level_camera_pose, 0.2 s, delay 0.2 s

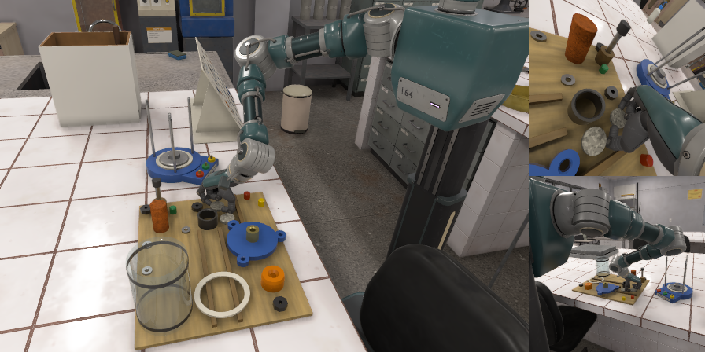R -100 638 798, 0 100 1, -87 -1 50, 20, tips 17 22 106, 17 71 107, 6 44 70, -10 40 62, -21 39 56. Base. Camera 644, 2 55 84, 100 -4 0
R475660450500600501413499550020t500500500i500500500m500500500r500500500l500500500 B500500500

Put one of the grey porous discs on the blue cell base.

R475656450500600501413499550005t500504499i500495499m500500495r500501496l500500497
